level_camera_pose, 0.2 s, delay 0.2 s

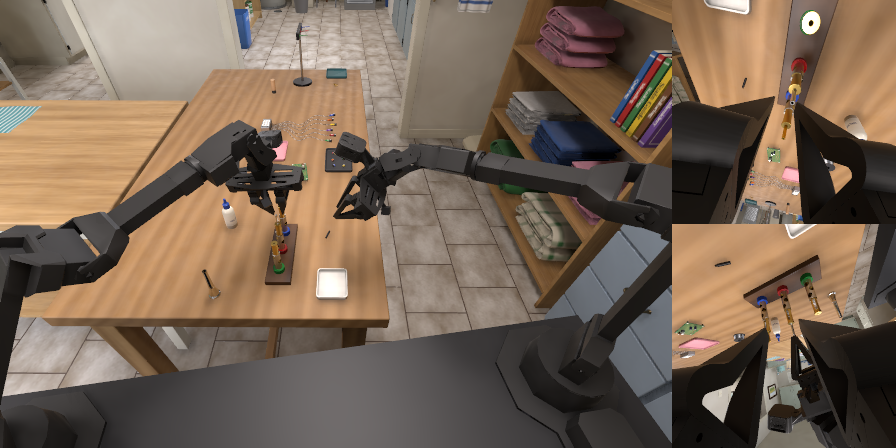R 6 472 515, -68 72 12, -22 -4 -97, 30. L -128 496 543, 14 98 16, -99 12 11, 20. Camera 649, 0 71 71, 100 0 0
R502618379432572512478496403030 L468624386514598516401512511020

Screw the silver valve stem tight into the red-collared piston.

L468625386512598515401511510020
